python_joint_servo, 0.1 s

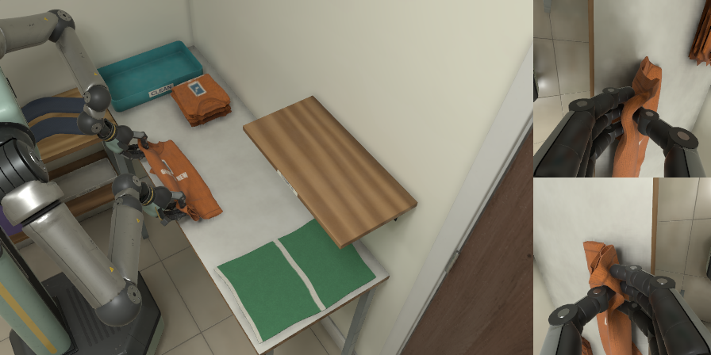R joints 14 48 -65 127 -2 -76 -105, 416 -148 824, 54 0 -84, -84 0 -54, 1, tips 0 -15 145, 23 -4 144, 0 4 148, -23 -5 145. L joints 63 37 -107 123 -65 -68 -12, 417 139 821, 53 1 -85, 85 1 53, 2, tips 0 17 145, 23 5 144, 0 -3 148, -23 3 145. Torso joints 795. Base. Camera 151 -1064 2130, 33 53 -78, 85 -53 1
right.servo_j([0.240, 0.839, -1.127, 2.212, -0.036, -1.321, -1.827])
right.gripper.move(0.001)
right.move_thumb(0.000, -0.015, 0.145)
right.move_index(0.023, -0.004, 0.144)
right.move_middle(0.000, 0.004, 0.148)
right.move_ring(-0.023, -0.005, 0.145)
left.servo_j([1.103, 0.642, -1.872, 2.143, -1.141, -1.184, -0.201])
left.gripper.move(0.002)
left.move_thumb(0.000, 0.017, 0.145)
left.move_index(0.023, 0.005, 0.144)
left.move_middle(0.000, -0.003, 0.148)
left.move_ring(-0.023, 0.003, 0.145)
torso.move(0.795)
base.move(0.000, 0.000, 0.000)

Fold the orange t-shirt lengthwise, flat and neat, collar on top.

right.servo_j([0.310, 0.854, -1.155, 2.211, -0.233, -1.320, -1.614])
right.gripper.move(0.000)
right.move_thumb(0.000, -0.001, 0.139)
right.move_index(0.023, -0.007, 0.144)
right.move_middle(0.000, -0.006, 0.143)
right.move_ring(-0.023, -0.007, 0.143)
left.servo_j([1.102, 0.642, -1.872, 2.144, -1.142, -1.184, -0.200])
left.gripper.move(0.000)
left.move_thumb(0.000, 0.005, 0.140)
left.move_index(0.023, 0.006, 0.143)
left.move_middle(0.000, 0.007, 0.143)
left.move_ring(-0.023, 0.007, 0.143)
